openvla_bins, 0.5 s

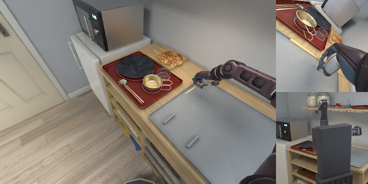R 327 -34 680, 0 66 75, -53 -64 56, 0, tips 15 30 90, 16 45 91, 5 37 53, -8 35 48, -18 35 43. Base. Head -10 48. Camera 1382, 0 -66 -75

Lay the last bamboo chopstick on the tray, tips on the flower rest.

123 135 121 130 117 119 2 128 128 128 128 128 128 128 128 128 127 129 127 128 128 128 128 128 128 128 128
